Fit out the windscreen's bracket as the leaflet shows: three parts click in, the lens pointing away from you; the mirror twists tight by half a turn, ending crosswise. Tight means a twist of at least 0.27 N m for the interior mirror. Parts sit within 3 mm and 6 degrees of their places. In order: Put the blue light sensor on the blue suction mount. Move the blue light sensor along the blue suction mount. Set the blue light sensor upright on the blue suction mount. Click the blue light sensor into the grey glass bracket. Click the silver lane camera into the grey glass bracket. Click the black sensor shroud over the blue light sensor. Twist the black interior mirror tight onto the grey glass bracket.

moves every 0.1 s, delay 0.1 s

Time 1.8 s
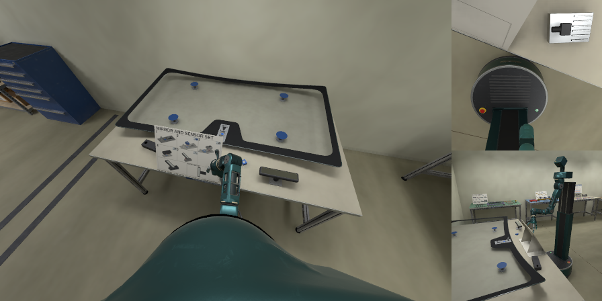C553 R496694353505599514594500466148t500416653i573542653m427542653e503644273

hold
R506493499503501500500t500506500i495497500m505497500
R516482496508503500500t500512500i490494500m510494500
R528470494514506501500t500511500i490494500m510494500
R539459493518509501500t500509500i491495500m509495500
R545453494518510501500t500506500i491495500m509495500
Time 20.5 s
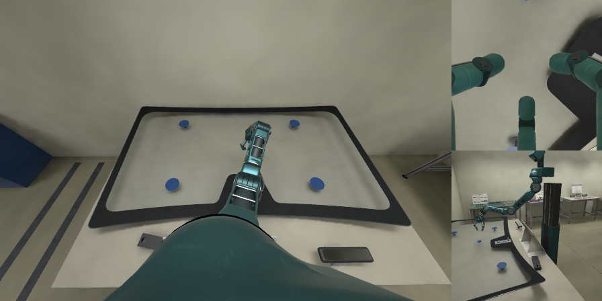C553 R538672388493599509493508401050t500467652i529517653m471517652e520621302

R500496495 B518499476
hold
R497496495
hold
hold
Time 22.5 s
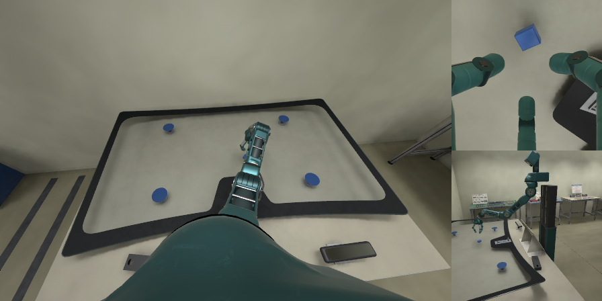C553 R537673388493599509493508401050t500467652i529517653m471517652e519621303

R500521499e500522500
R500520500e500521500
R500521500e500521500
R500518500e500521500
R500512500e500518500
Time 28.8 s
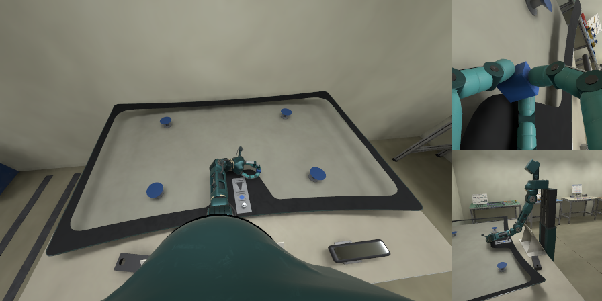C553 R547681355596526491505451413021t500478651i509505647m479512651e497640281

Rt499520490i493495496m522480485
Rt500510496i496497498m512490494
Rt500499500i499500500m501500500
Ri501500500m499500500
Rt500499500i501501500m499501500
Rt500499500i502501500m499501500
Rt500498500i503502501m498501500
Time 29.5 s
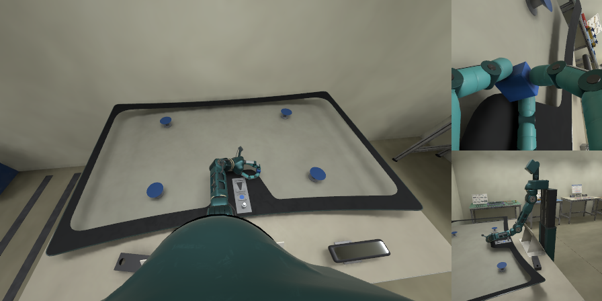C553 R547681355596526491505451413026t500475652i511506647m477513652e497640281

Rt500492500i512507503m493504500
Rt500491500i514508504m492504500
Rt500494501i513507504m495503501
Ri508505503m499500501
hold
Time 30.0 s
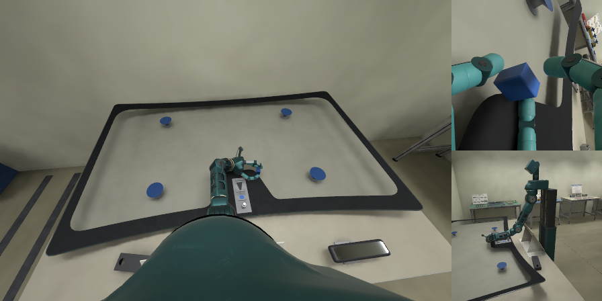C553 R547681355596526491505451413048t500466652i525514651m470517652e497640281

Ri503502501
hold
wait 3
R498499500
R496497500
R491495501
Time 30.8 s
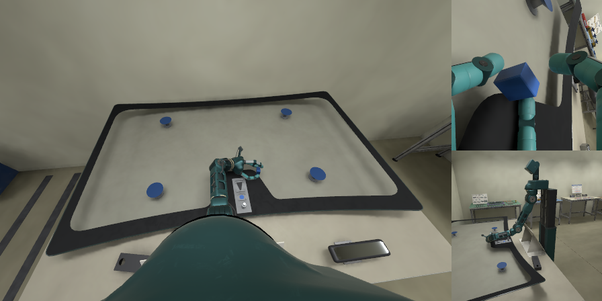C553 R546681355596526491505451413050t500466653i529517653m471517653e497640281

R486492501
R481487502
R477482502
R480484502
R490491501
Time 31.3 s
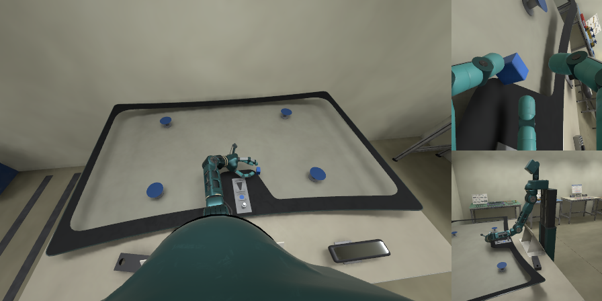C553 R537675356596526491505452413050t500466653i529517653m471517653e494640281

hold
hold
hold
R500500502500500505500
R501499503500501512500
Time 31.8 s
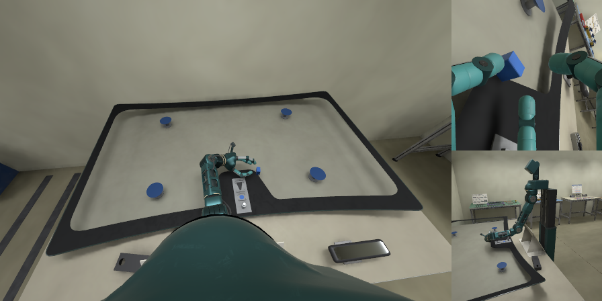C553 R536674356596527491505451413050t500466653i529517653m471517653e493640281

R503498504501502518500
R505497504502502523500
R506496504502502525500
R507496502502502526500
R507496501503501525500
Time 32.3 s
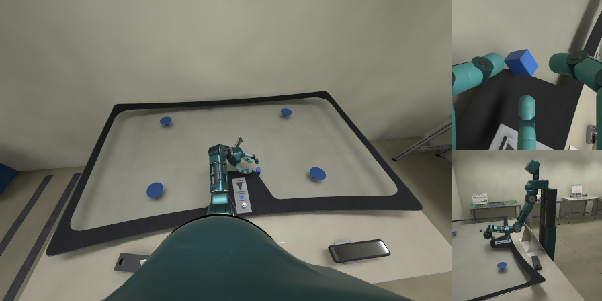C553 R537673358579560489519458411050t500466653i529517653m471517653e497639283

R507496500503501525500
R508495499503501526500
R510494499503500526500
R511495498503500525500
R512495498503500525500
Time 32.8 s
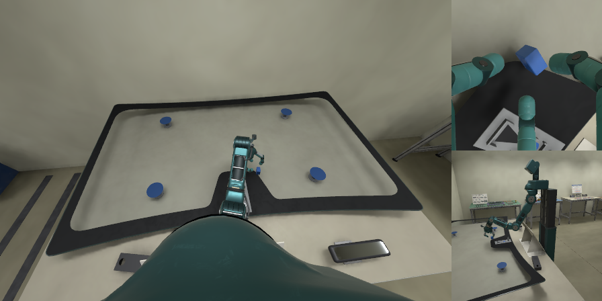C553 R541672358544590493534476409050t500466653i529517653m471517653e507638284

R514495497503500526500
R515495497503500526500
R517495496503499526500
R519495495503499525500
R520496495503499524500
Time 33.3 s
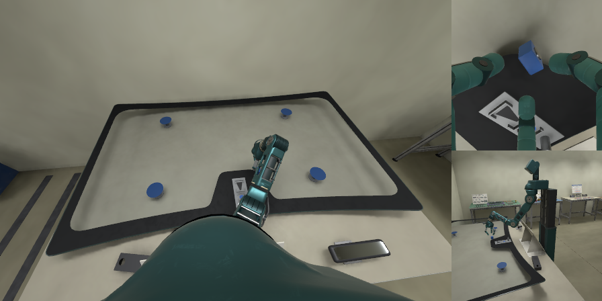C553 R547669356499600499541499409050t500466653i529517653m471517653e522634286

R519497495503499522500
R516501496503499517500
R511505496502500512500
R505505498501500506500
hold
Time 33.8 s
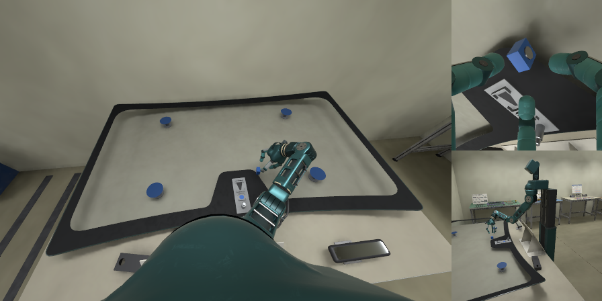C553 R554670354468595503539516409050t500466653i529517653m471517653e536628286

hold
hold
R496510500500499499500
R493519500500497498500
R492524500
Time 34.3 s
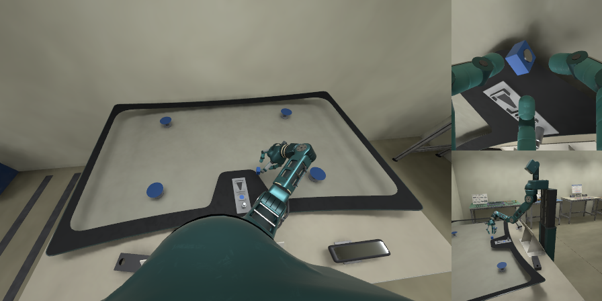C553 R554672354469595503540516410050t500466653i529517653m471517653e537627286

R493522501
R495518501
R497513500
R498507500
R499503500
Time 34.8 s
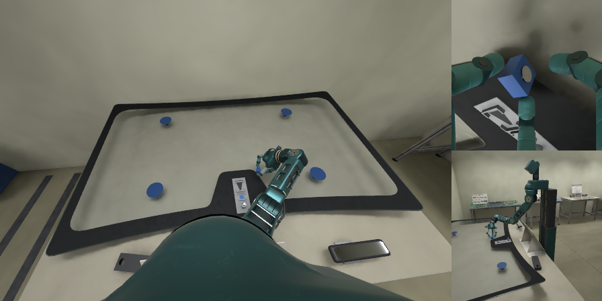C553 R551682354469595502542516411050t500466653i529517653m471517653e534629286

hold
hold
Rt500504500i497498500m503498500
Rt500509500i493496500m508495500
Rt500504499i497499499m502499499
Rt500509497i489493496m512493496
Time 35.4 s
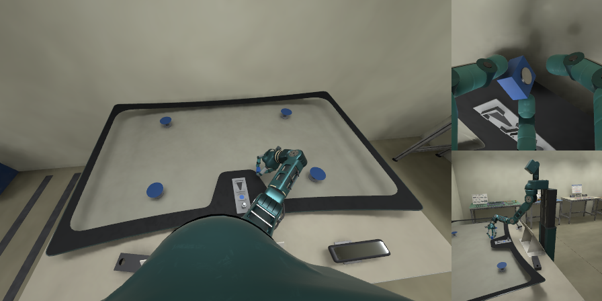C553 R551682354469595503542516411040t500472653i525514653m475514653e534629285

Rt500503500i498499500m503499500
Rt500503501i498499501m503498501
Rt500497501i499500502m497502501
Rt500506497i493496497m509495496
Rt500518491i479488488m523487487
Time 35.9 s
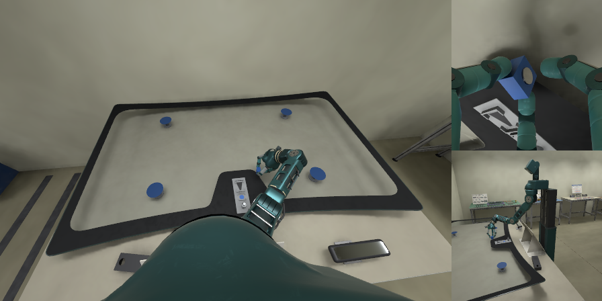C553 R551682354469595503542516411034t500473653i520512652m478513653e534629286

Rt500528485i470483478m533481477
Rt500529485i475485481m533481477
Rt500529485i486492490m533481477
R500499500t500526487i488493493m530482480
R500497500t500521491i495497497m524486486
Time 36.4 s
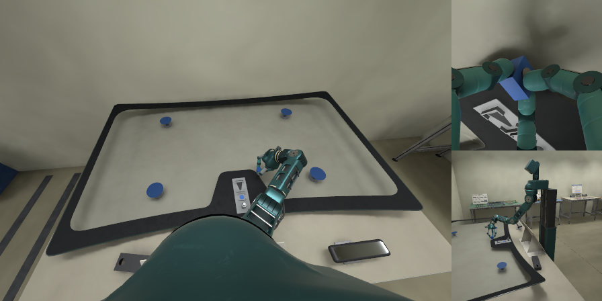C553 R551682354469595503542516411017t500476651i505503644m481511651e534629286

R500493500
R500484501500500497500m524485486
R499478503499500492500t500520491m523485487
R498482506497500485500i495497497m523486487
R498491508496500479500m523485486
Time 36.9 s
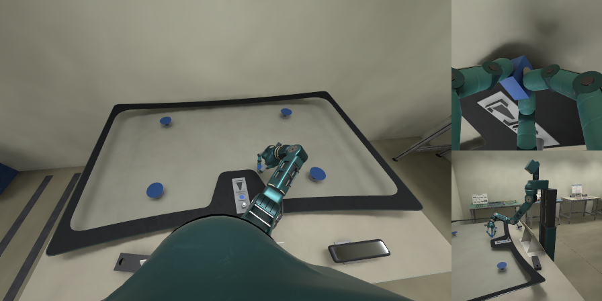C553 R551675355477597502543512410018t500476652i505503644m481511652e533630286

R497496509496500476500t500519491i496497498m522486487
R497498508497501476500t500518492i497498498m520486488
R498499507497501476500t500519491i496497497m521485487
R498501506497500475500i497498498m521486488
R497501505498500475500t500520491i496497497m522485487
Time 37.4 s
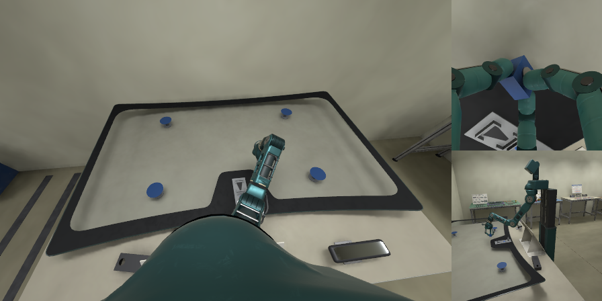C553 R551674359520598495542487410018t500476652i505503644m480511652e522633288

R497502504498500475500t500521490i494496496m523484485
R497502504498500475500t500522489i493495495m524483484
R497503504498500475500t500522490i494496496m524483485
R498503502498500475500t500523489i492495495m525482484
R498503501499500476500t500520490i495496496m522484486
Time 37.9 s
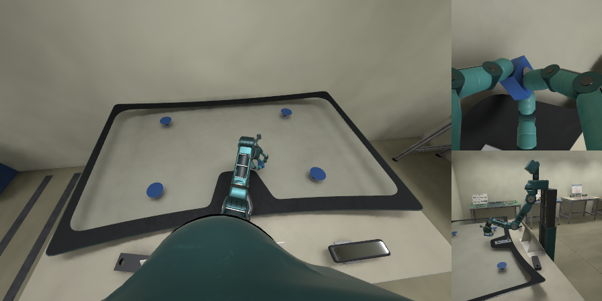C553 R551674361560579491531467411018t500476652i505503644m481511652e510636287

R497503500500499477500t500518492i498498498m519485488
R497505499500499479500t500516493i499499499m517486490
R498509498500499483500m517486490
R499513497500499489500t500517492i499498499m518485489
R500510498500499494500i498498499m518485489
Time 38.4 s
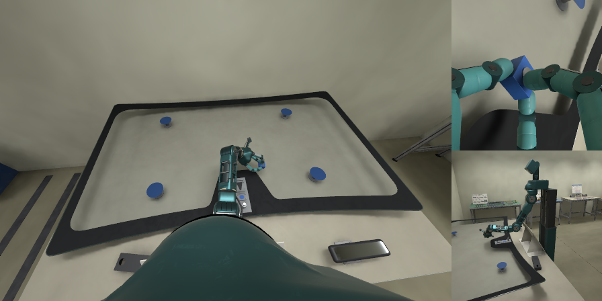C553 R551677361585552491518457412018t500476652i505503644m480511652e502639284

Rt500518492i497497498m519484488
Rt499519492i497497498m520483488
R500500500t499519491i496497497m520483487
Ri496497497m520483487
R500503500i497497497m519483487
R500506500i497497498m519483488
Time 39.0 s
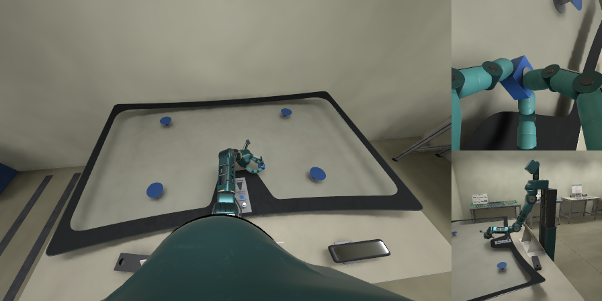C553 R551679360586550492517456412018t500476652i505503644m480511652e501639283

R500507500i497497498m519483488
R500507500i497497498m520483487
Rt499519491i497497498m520482487
Rt499519491i497497498m520482487
Rt499519491i497497498m519482487
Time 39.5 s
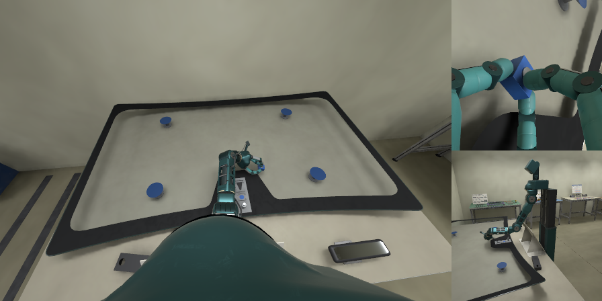C553 R551682360586550492517456412018t500476652i505503644m480511652e501639284

Rt499519491i497497498m519482487
Rt500515494i498498499m516487492
Rt500505498i499499499m505495497
Rt500499500i501500500m499500500
Rt500499500i501501500
Rt500498500i502501501m499501500
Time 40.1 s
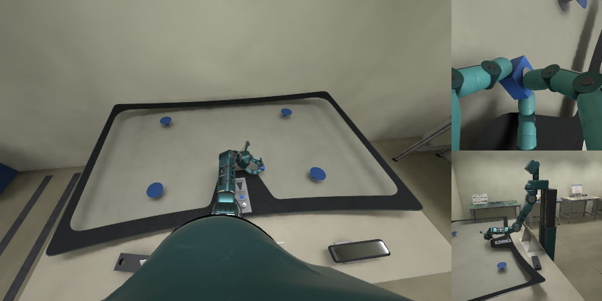C553 R551682360586550492517456412021t500474652i505503644m479512652e501639284

Rt500498500i503502501m499501500
Rt500495500i509505503m496503500
Rt500492500i516509505m493504500
Rt500495500i517510506m494503500
Rt500498500i514508504
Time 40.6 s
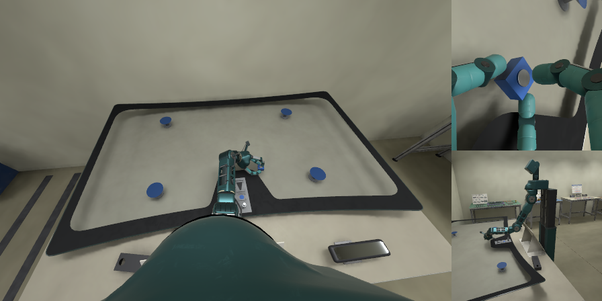C553 R551682360586550492517456412038t500467652i516509648m474515652e501639284

Ri509505503
hold
hold
hold
Ri501501500
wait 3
R499500500
R497498500
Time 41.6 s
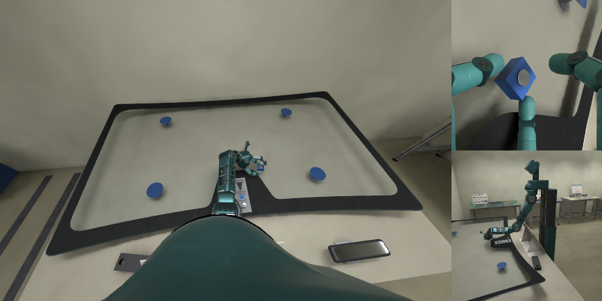C553 R551682360586550492517456412049t500467652i529517652m471517652e501639284

R495495500
R490490501
R485486501
R481479502
R480476502
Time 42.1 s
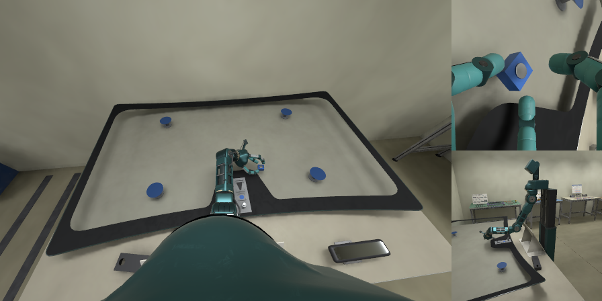C553 R547678361586550492517456412050t500467652i529517652m471517652e500639283

R486483502
R495494500
R500499500
hold
Rt500497500i503502500m497502500
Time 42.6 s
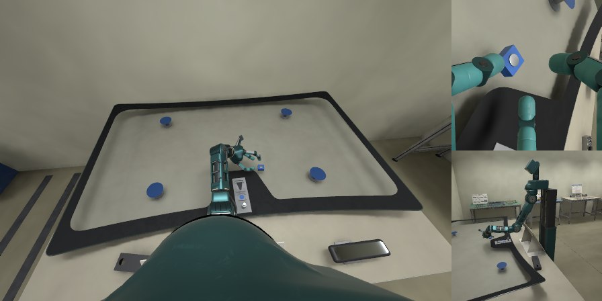C553 R541671361586550492517456412050t500467652i529517652m471517652e498639284

R502498500498499505500t500491500i508504500m492504500
R504495500496497511500t500489500i509505500m491505500
R507492500495495517500t500492500i507504500m493504500
R509491500494493521500
R510490499495491524500
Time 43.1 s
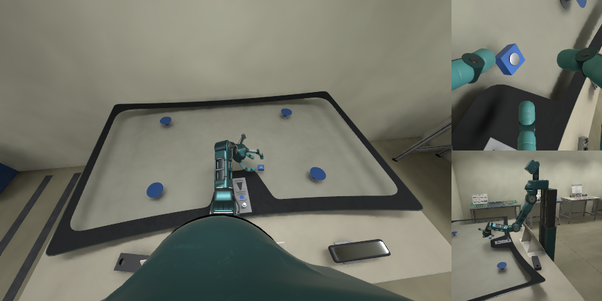C553 R542670361579561493527455415069t500457652i537521652m463521652e501638285

R510489499495490524500
R511489497496489523500
R511489496498488523500
R511490495499487523500
R511490494500487523500
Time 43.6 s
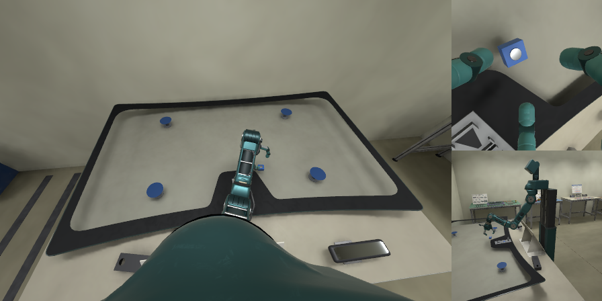C553 R547665360548588500559468426071t500456652i538522652m462522652e513635289

R511492493501487522500
R510495493501488519500
R507505495501491514500
R504513497501494508500
R501512499501497504500
